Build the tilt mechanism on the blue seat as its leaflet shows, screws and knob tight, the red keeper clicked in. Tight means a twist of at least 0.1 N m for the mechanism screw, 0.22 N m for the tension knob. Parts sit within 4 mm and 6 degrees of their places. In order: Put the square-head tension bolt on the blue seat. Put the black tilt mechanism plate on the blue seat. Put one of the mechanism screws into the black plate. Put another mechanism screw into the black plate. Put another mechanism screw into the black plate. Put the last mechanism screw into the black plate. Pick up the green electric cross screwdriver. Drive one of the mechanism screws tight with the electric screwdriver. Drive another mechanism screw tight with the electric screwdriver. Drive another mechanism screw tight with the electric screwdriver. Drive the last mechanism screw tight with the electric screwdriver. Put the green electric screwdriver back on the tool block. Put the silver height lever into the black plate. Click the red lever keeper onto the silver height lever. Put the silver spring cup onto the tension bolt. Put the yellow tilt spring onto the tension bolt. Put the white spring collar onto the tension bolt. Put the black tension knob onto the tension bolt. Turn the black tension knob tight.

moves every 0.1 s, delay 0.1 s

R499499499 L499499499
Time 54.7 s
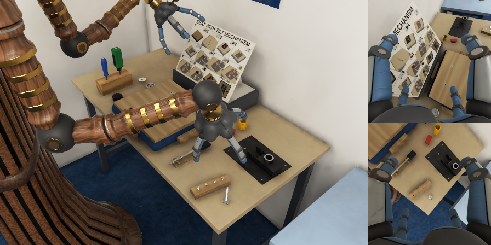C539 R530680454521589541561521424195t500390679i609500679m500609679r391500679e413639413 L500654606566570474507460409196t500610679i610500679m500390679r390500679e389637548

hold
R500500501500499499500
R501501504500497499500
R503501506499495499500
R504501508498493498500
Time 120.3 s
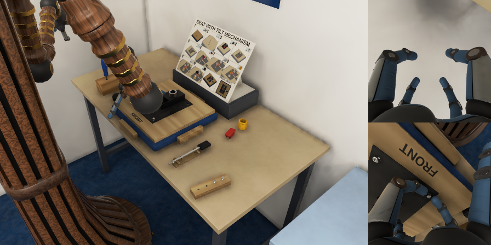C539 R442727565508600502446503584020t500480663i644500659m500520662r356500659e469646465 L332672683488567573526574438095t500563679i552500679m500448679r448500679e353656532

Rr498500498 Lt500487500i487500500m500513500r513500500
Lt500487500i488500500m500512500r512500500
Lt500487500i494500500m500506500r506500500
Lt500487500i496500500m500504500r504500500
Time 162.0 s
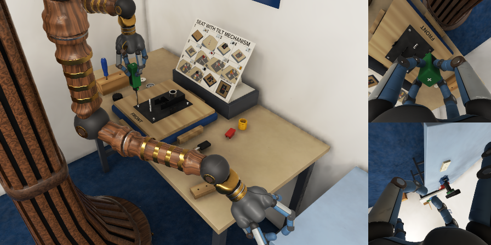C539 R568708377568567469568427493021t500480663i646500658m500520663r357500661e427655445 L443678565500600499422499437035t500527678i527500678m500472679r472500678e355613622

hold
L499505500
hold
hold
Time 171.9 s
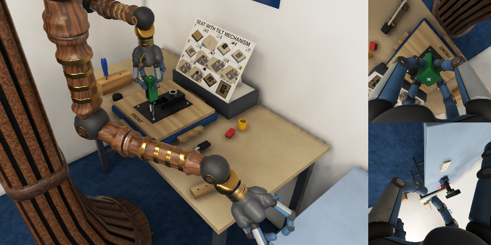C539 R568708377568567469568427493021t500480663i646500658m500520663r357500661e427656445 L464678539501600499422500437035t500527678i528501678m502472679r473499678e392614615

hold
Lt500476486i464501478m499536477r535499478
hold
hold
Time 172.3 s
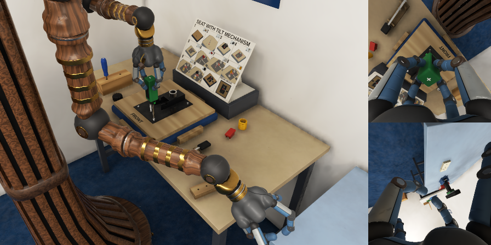C539 R568708377568567469568427493021t500480663i646500658m500520663r357500661e427656445 L464679538501600499422500437035t500527678i528501678m502472679r474499678e392614615

L498503501
hold
hold
hold
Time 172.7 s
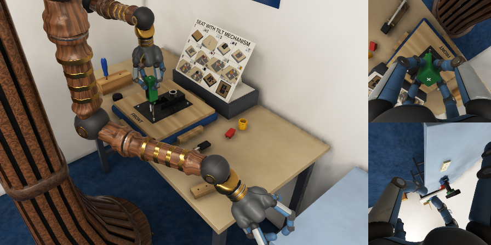C539 R568708377568567469568427493021t500480663i646500658m500520663r357500661e427656445 L464679539501600499422500437035t500527678i528502678m503472679r474498678e391614615

hold
hold
hold
hold
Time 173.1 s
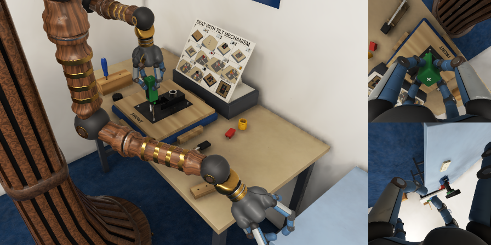C539 R568708377568567469568427493021t500480663i646500658m500520663r357500661e427656445 L464679539501600499422500437035t500527678i528502678m503472679r474498678e391615615

hold
hold
hold
L498503500
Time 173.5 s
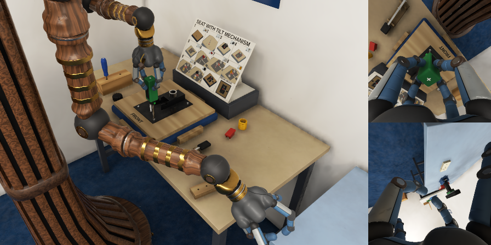C539 R568708377568567469568427493021t500480663i646500658m500520663r357500661e427656445 L464679539501600499422500437035t500527678i528502678m503472679r474498678e391615615

hold
hold
hold
L499502500500500500500
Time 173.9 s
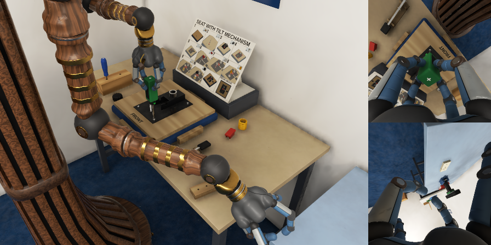C539 R568708377568567469568427493021t500480663i646500658m500520663r357500661e427656445 L463679539501600499422500437035t500527678i528502678m503472679r474498678e391615615

hold
hold
L498503500
hold
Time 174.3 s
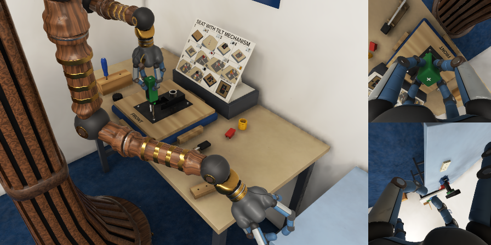C539 R568708377568567469568427493021t500480663i646500658m500520663r357500661e427656445 L464679539501600499422500437035t500527678i528502678m503472679r474498678e391615614

hold
hold
hold
hold
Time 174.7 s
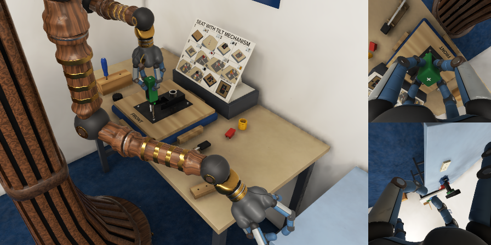C539 R568708377568567469568427493021t500480663i646500658m500520663r357500661e427656445 L464679538501600499422500437035t500527678i528502678m503472679r474498678e391615614

hold
hold
hold
hold
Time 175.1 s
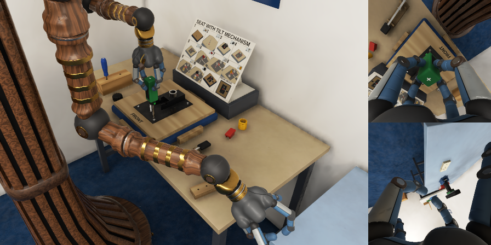C539 R568708377568567469568427493021t500480663i646500658m500520663r357500661e427656445 L464679538501600499422500437035t500527678i528502678m503472679r474498678e391615614

hold
hold
hold
hold
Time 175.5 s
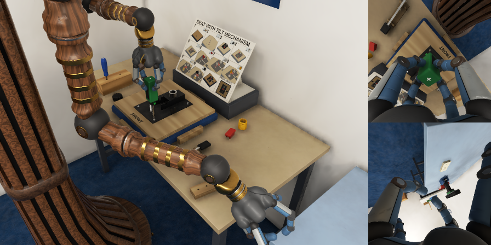C539 R568708377568567469568427493021t500480663i646500658m500520663r357500661e427656445 L464679539501600499422500437035t500527678i528502678m503472679r474498678e391615614

L499503500
hold
hold
hold
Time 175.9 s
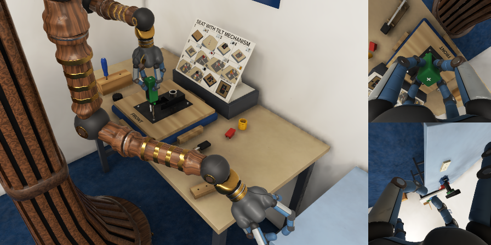C539 R568708377568567469568427493021t500480663i646500658m500520663r357500661e427656445 L464679538501600499422500437035t500527678i528502678m503472679r474498678e391615614

hold
hold
hold
hold
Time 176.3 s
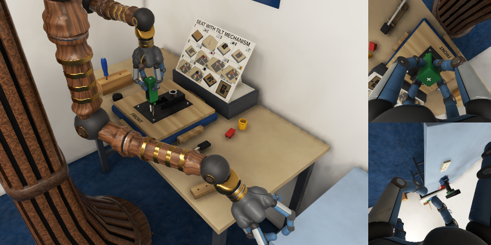C539 R568708377568567469568427493021t500480663i646500658m500520663r357500661e427656445 L464680538501600499423500437035t500527678i527500678m500472679r473500678e391615614

Li466504479m505536477r536495477
Li469508480m510536477r537491477
hold
Li469510480m512536477r538490476
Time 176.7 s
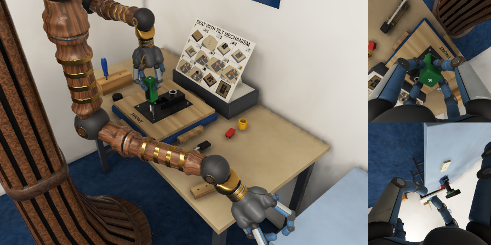C539 R568708377568567469568427493021t500480663i646500658m500520663r357500661e427656445 L464680539501600499424500435035t500527678i525497678m495472678r471503679e391615614

hold
Lt499475486i469511480m513536477r538488476
Lt499475486
L498502500t499475486i469512480m514536477r538487476
L498500500500498499500t499476486i469512480
L498498500500492499500t499476485i469513479m514536476r538487475
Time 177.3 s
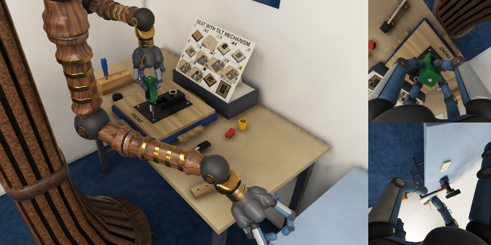C539 R568708377568567469568427493021t500480663i646500658m500520663r357500661e427656445 L464680539501600499425500434035t500527678i525498678m496472679r471502679e390616614

L498497500500491500500t498475485m514536476r538487475e497504497
L498496499500492500500t498475485r538488475
L499494499500495499500t498475486i466510479
L499490499t498476485m508536476r536490476
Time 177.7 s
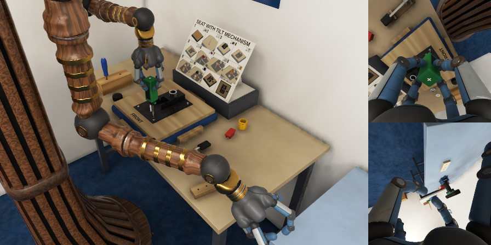C539 R568708377568567469568427493021t500480663i646500658m500520663r357500661e427655445 L463679539501600499436500423035t500527678i528501678m503472679r473498678e388619612

L500482500t498475486i465508478m506536477r535491477
L503473503500503500500t500476486i463498477m497536477r534502478
L513469510500505500500e517483509
L525470518500506500500e521478511
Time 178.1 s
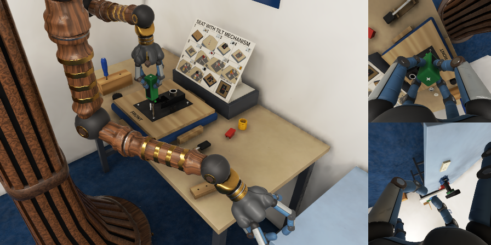C539 R568708377568567469568427493021t500480663i646500658m500520663r357500661e427656445 L465674540501600499436500423035t500526678i528501679m502472679r473499678e391616614

L531478524500505500500e520478510
L534484527500505500500e518479509
L535489529500505500500e517481507
L535495529501505499500e516483505
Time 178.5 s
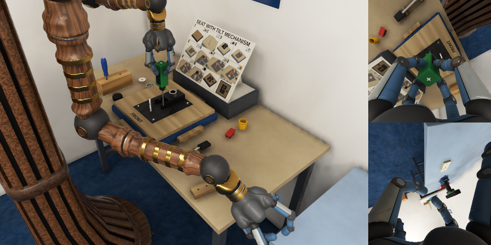C539 R568708377568567469568427493021t500480663i646500658m500520663r357500661e427656445 L479665551501600498430499429035t500526678i528501679m502472679r473499678e400607617

L534502528501505499500e514486503
L534507527500505499500e514488500
L533510526500505499500e514490498
L530512524500504499500e514492497
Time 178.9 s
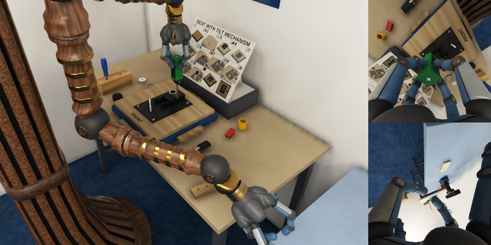C539 R568708377568567469568427493021t500480663i646500658m500520663r357500661e427655445 L495667563500600499425499434035t500526678i528501679m502472679r473499678e406601617

L520514517500503499500
L508516508
L500511503
L498503500i464500477m499536477r535500478
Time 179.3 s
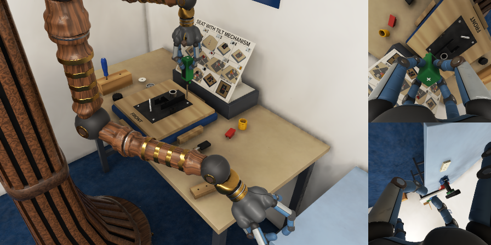C539 R568709377568567469568427493021t500480663i646500658m500520663r357500661e427655445 L503674569500600498422499437035t500526678i528501679m502472679r473499678e408601616

L498498500501500499500
hold
L498499500
L497503501500500499500
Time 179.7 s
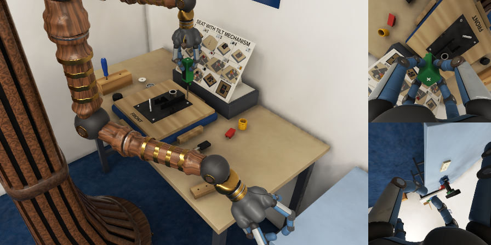C539 R568708377568567469568427493021t500480663i646500658m500520663r357500661e427655445 L503674569501600499422500437035t500526678i528501679m502472679r473499678e408601616

L497507501500500498500
L497507500
L497506499
L498506500
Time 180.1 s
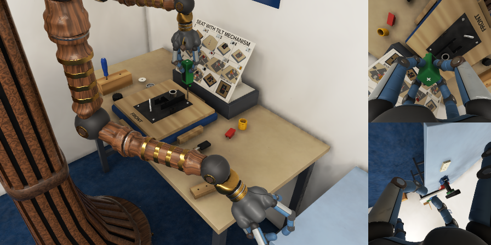C539 R568708377568567469568427493021t500480663i646500658m500520663r357500661e427655445 L503677570503600499422502437035t500526678i528501679m502472679r473499678e407604616

L498505500
L498504500
hold
hold
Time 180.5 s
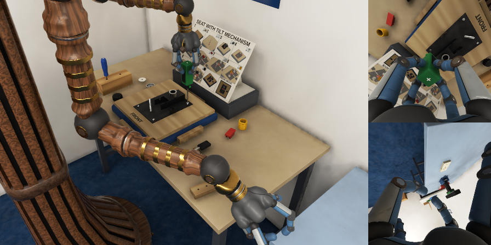C539 R568708377568567469568427493021t500480663i646500658m500520663r357500661e427655445 L502678569503600499422502437035t500526678i528501679m502472679r473499678e406604615

L499504500
hold
L498504500
hold
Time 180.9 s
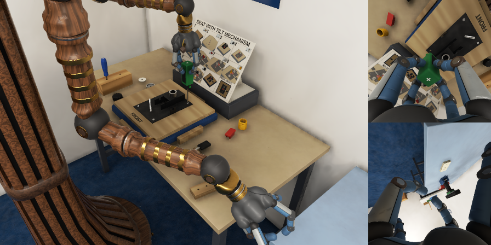C539 R568708377568567469568427493021t500480663i646500658m500520663r357500661e427655445 L503678570503600499422501437035t500526678i528501679m502472679r473499678e407604615

hold
hold
Li464501478m500536477r535499478
L498504500
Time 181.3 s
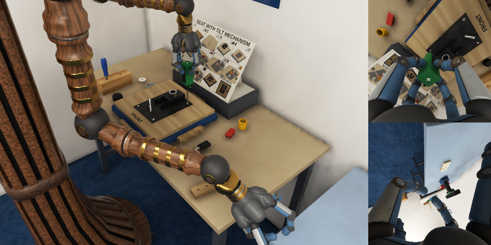C539 R568708377568567469568427493021t500480663i646500658m500520663r357500661e427655445 L503679570503600499422501437035t500526678i528501679m502472679r473499678e406604615

hold
hold
hold
hold
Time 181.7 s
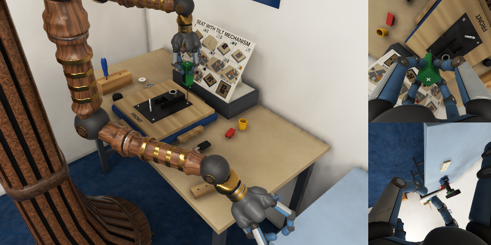C539 R568708377568567469568427493021t500480663i646500658m500520663r357500661e427655445 L503679570503600499422501437035t500526678i528501679m502472679r473498678e406604615

hold
hold
hold
hold
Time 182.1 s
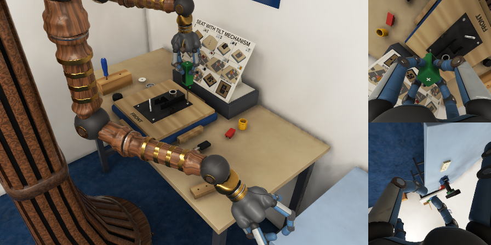C539 R568708377568567469568427493021t500480663i646500658m500520663r357500661e427655445 L503679569503600499422501437035t500526678i528501679m502472679r473498678e406604615

L498503500
hold
L498503500
hold
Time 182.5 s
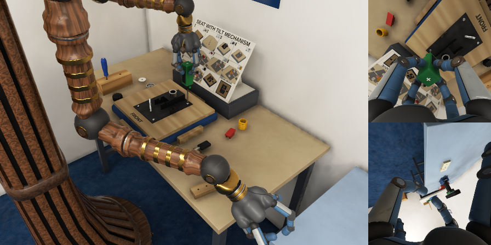C539 R568708377568567469568427493021t500480663i646500658m500520663r357500661e427655445 L503679569503600499422501437035t500526678i528501679m502472679r473498678e406604615

hold
hold
L498503500
hold
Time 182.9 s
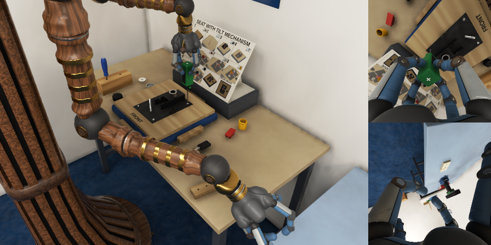C539 R568708377568567469568427493021t500480663i646500658m500520663r357500661e427655445 L503679569503600499422501437035t500526678i528501679m502472679r473498678e406604615

hold
hold
L498503500
hold
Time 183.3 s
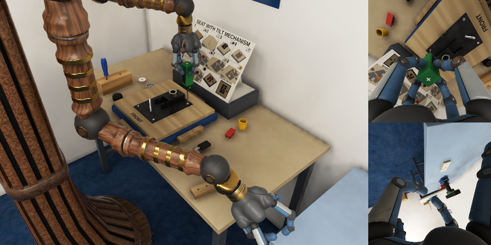C539 R568708377568567469568427493021t500480663i646500658m500520663r357500661e427655445 L503679569503600499422502437035t500526678i528501679m503472679r473498678e406604615

hold
hold
L498503501
hold
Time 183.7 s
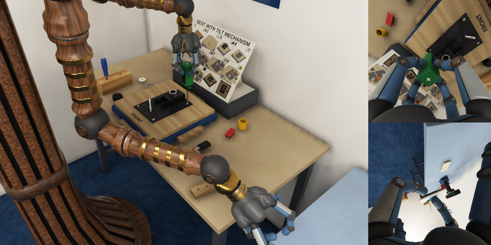C539 R568708377568567469568427493021t500480663i646500658m500520663r357500661e427655445 L502679569503600499422502437035t500526678i528501679m503472679r473498678e406604615

hold
L499503500
hold
L498503500
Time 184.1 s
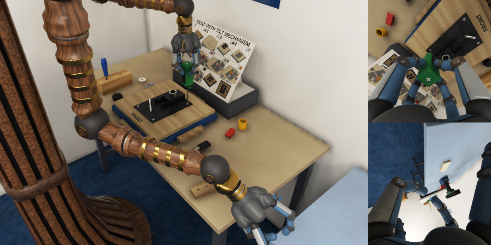C539 R568708377568567469568427493021t500480663i646500658m500520663r357500661e427655445 L503679570503600499422501437035t500526678i528501679m503472679r473498678e406604615

hold
L498503500
hold
hold
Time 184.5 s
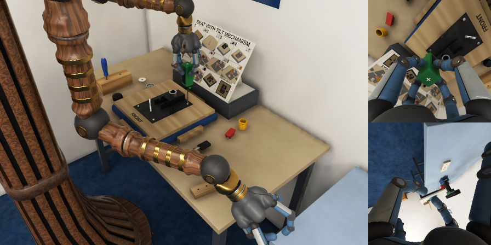C539 R568708377568567469568427493021t500480663i646500658m500520663r357500661e427655445 L503680569503600499422501437035t500526678i528501679m502472679r473499678e406605615

hold
hold
hold
L498503500
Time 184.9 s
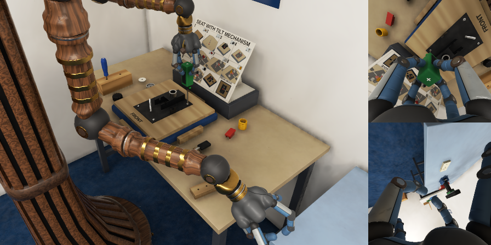C539 R568708377568567469568427493021t500480663i646500658m500520663r357500661e427655445 L503680569503600499423501437035t500526678i528500679m500472679r473500678e406605615

Li465504478m503536477r536497477
hold
Li468508480m509536477r538492476
hold
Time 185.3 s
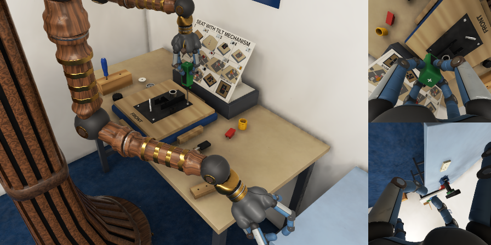C539 R568708377568567469568427493021t500480663i646500658m500520663r357500661e427655445 L503680569503600499423502436035t500526678i525497678m495472679r471503679e407605615

Lt499476486i469510480m511536477r538491476
hold
Lt499476486i469511480m512536477r538490476
hold
Lt499476486i469512480m513536477r538489476
Lt499476486r538488476
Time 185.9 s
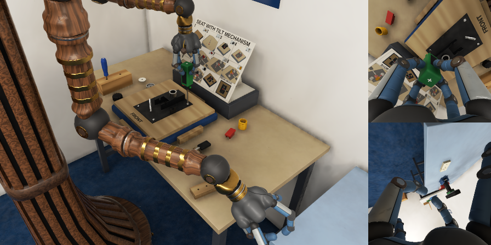C539 R568708377568567469568427493021t500480663i646500658m500520663r357500661e427655445 L503680570503600499424502435035t500526678i526498678m496472679r471502679e406605615

L498503500t499476486i468513480m513536477
L498503500499502500500t498476485r538488475
L498501500499498500500t498476485m513536476r538487475e500500501
L498499499500493499500t498476485i468513479m513536476e500501500
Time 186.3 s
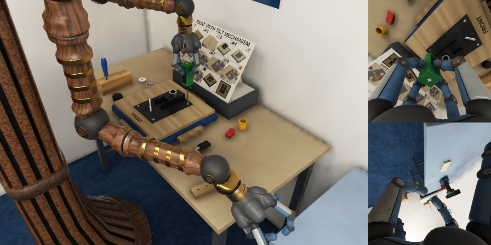C539 R568708377568567469568427493021t500480663i646500658m500520663r357500661e427656445 L502680570503600498426501433035t500526678i526499678m498472679r472501678e406605615

L498498499500491499500t498476486
L499497499500492500500t498476486m511536477
L499494499500495500500t498476486i466510478m508536477
L499490499t498476486i465509478r535491476
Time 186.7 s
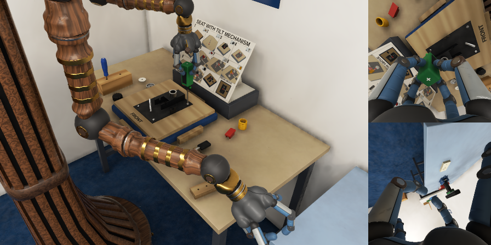C539 R568708377568567469568427493021t500480663i646500658m500520663r357500661e427656445 L502679570503600499437501423035t500526678i529502679m504472679r474497678e405607614

L497481501t498476486i464508477m505536477
L494470505500504500500i463498476m496537476r534503478
L486462518501506499500e491481519
L477452530501508499500e480479525
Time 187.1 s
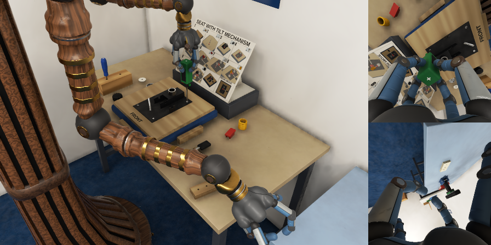C539 R568708377568567469568427493021t500480663i646500658m500520663r357500661e427656445 L500671573504600499434502425035t500527678i528502679m503472679r474499678e403604618

L469469538500508501500e471486524
L469498541499508501500e466492521
L470515541500508501500e464497516
L472518537500507501500e466500511
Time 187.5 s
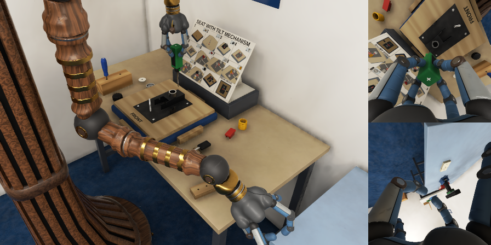C539 R568708377568567469568427493021t500480663i646500658m500520663r357500661e427656445 L487667589504600499426502433035t500527678i528501679m502472679r474499678e387600627

L480519525500505501500e476503505
L489519512e488505500
L495511503501501500500e497503499
hold
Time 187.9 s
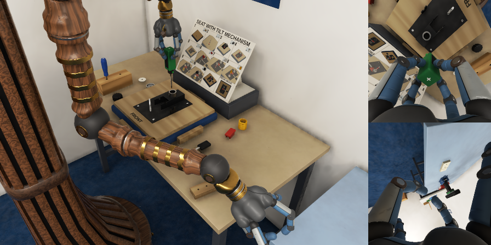C539 R568708377568567469568427493021t500480663i646500658m500520663r357500661e427655445 L482675597503600498422501437035t500527678i528501679m502472679r473499678e380602628

hold
hold
L499503500500500501500i464500477m499536477r535500478
L499507500
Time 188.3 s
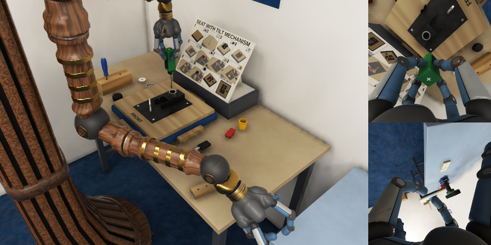C539 R568708377568567469568427493021t500480663i646500658m500520663r357500661e427656445 L482675597502600499422501437035t500527678i528501679m502472679r474499678e380602628

L499507499500500501500
L499505500
L499504500
L498504500
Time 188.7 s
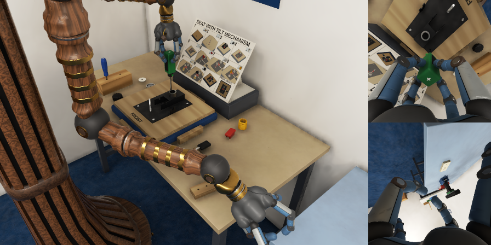C539 R568708377568567469568427493021t500480663i646500658m500520663r357500661e427655445 L482678597502600499422500437035t500527678i528502679m503472679r474498678e380603627

L498504499
hold
L499504500
hold
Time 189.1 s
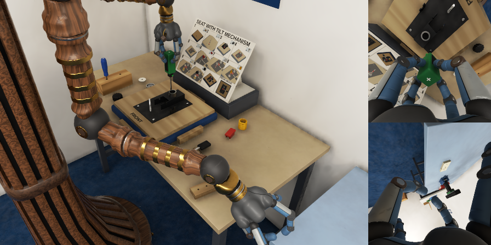C539 R568708377568567469568427493021t500480663i646500658m500520663r357500661e427655445 L482678597502600499422501437035t500526678i528502679m503472679r474498678e381603627

hold
hold
hold
hold
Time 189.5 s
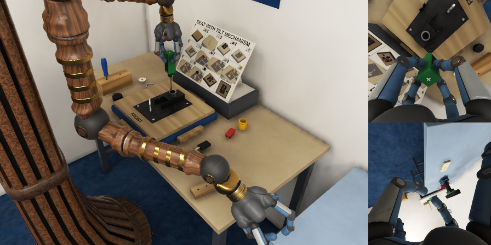C539 R568708377568567469568427493021t500480663i646500658m500520663r357500661e427656445 L482678597502600499422500437035t500526678i528502679m503472679r474498678e381603627

hold
hold
hold
hold
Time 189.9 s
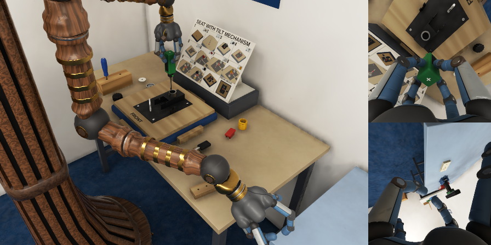C539 R568708377568567469568427493021t500480663i646500658m500520663r357500661e427656445 L482679597502600499422500437035t500526678i528502679m503472679r474498678e381603627

L498503499
hold
L498503500
hold
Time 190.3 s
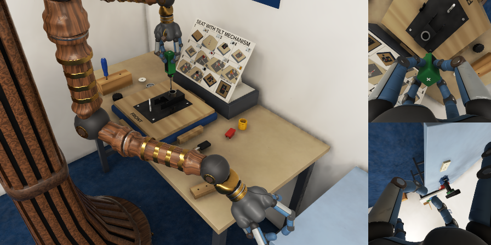C539 R568708377568567469568427493021t500480663i646500658m500520663r357500661e427656445 L482679597502600499422500437035t500526678i528502679m503472679r474498678e381603627

hold
L498503499
hold
hold
